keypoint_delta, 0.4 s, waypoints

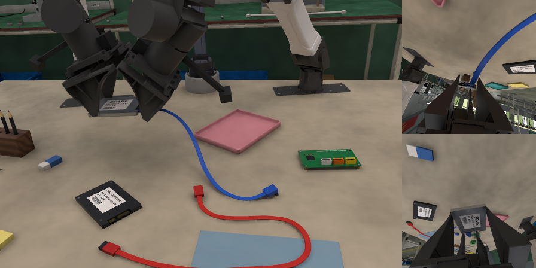R -216 252 656, 36 93 1, 17 -8 98, 69. L -111 261 621, -65 73 22, -19 13 -97, 38. Camera 362, -3 45 89, 100 7 0

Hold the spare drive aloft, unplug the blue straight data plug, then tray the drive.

R500500500502499510498501490 L500497500499500496501499505
